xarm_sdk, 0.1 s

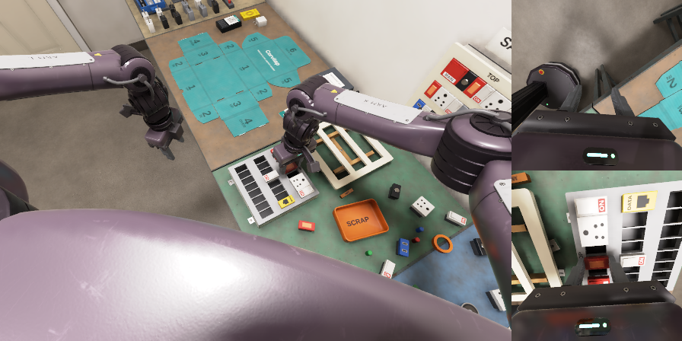R 485 27 54, 0 0 -100, -71 70 0, 44. L 425 373 89, 0 0 -100, 100 0 0, 56. Base. Camera 118 22 714, 44 14 -89, 30 -95 0
right.set_servo_cartesian([485.3, 27.5, 54.5, -180.0, -0.2, -134.4])
right.set_gripper_position(337)
left.set_servo_cartesian([425.3, 372.6, 89.2, 179.9, 0.0, 90.1])
left.set_gripper_position(430)
base.move(0.0, 0.0, 0.0)

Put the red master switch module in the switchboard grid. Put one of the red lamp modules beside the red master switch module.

right.set_servo_cartesian([485.7, 28.1, 57.5, -180.0, -0.1, -134.4])
right.set_gripper_position(430)
left.set_servo_cartesian([425.1, 372.7, 88.7, 179.9, 0.0, 90.0])
base.move(-0.1, 0.0, 0.0)
